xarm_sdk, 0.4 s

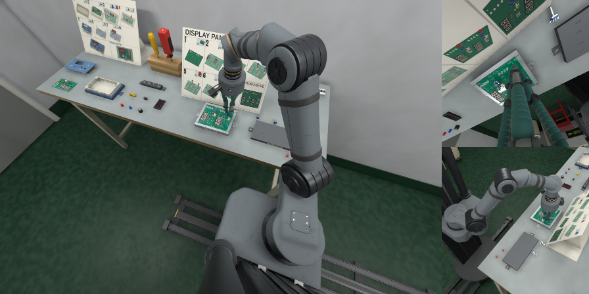R 485 318 54, 0 0 -100, 14 -99 0, 14. Base. Camera 0 190 636, 44 15 -88, 33 -94 0
arm.set_servo_cartesian([484.7, 317.9, 53.6, -179.8, -0.1, 7.8])
arm.set_gripper_position(95)
base.move(0.0, 0.0, 0.0)

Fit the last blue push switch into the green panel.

arm.set_servo_cartesian([484.9, 317.5, 49.7, -179.8, -0.1, 6.8])
arm.set_gripper_position(71)
base.move(0.0, 0.1, 0.0)
